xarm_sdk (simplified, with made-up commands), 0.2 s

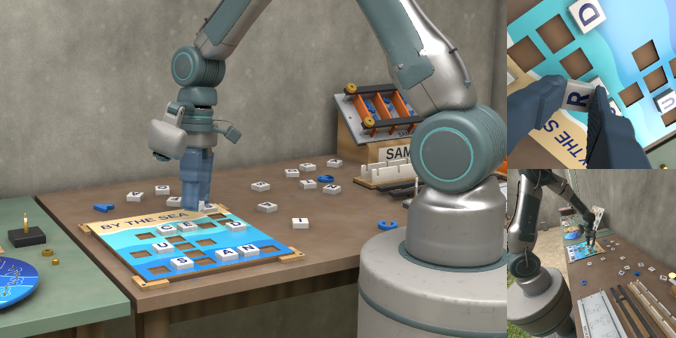R 490 171 60, -8 15 -99, -46 87 17, 28. Base. Camera -692 1089 528, 71 -65 -26, -67 -74 0
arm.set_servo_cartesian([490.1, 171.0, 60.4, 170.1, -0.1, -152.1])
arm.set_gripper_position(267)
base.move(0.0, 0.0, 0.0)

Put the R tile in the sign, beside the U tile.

arm.set_servo_cartesian([457.8, 200.3, 58.3, 169.7, -0.1, -134.2])
arm.set_gripper_position(2)
base.move(0.0, -0.1, 0.0)
